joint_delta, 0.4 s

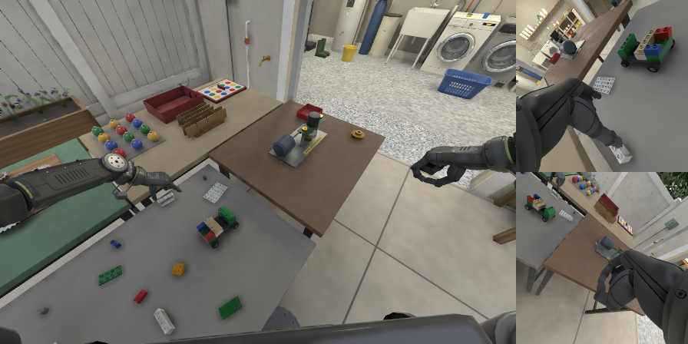R joints 78 108 -73 118 112 -59 -28, 372 -418 1091, 0 0 -100, 82 57 0, 0, tips 14 33 90, 17 42 91, 6 37 57, -8 35 50, -18 34 46. L joints 80 54 -111 71 137 -45 -79, 541 302 865, -1 0 -100, -35 94 1, 54, tips 12 6 104, 13 -84 106, 5 -37 63, -9 -34 55, -18 -33 50. Torso joints 768. Base. Head -4 49. Camera 131 -6 1435, 66 -5 -75, -7 -100 0

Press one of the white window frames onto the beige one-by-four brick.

R500500500500500500500501t501501500i500499499m500500500r500500499l501500500 L473471511383528551578501t500499500i500499499m500500500r500499501l500500500 B500500500
